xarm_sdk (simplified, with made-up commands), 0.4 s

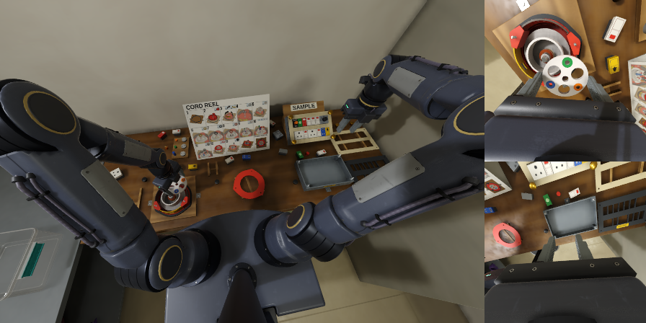R 381 -469 1117, 0 0 -100, -17 -98 0, 40. L 356 235 912, 0 -1 -100, 88 -48 1, 89. Base. Camera 38 -12 1588, 49 -8 -87, -16 -99 0
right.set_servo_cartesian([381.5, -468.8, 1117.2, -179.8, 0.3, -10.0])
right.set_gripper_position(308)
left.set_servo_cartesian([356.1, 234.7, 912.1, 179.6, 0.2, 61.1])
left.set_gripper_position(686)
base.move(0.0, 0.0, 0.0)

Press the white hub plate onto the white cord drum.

right.set_servo_cartesian([381.3, -468.3, 1117.4, -179.8, 0.3, -10.0])
left.set_servo_cartesian([327.2, 277.1, 906.5, 179.9, 0.1, 61.1])
left.set_gripper_position(603)
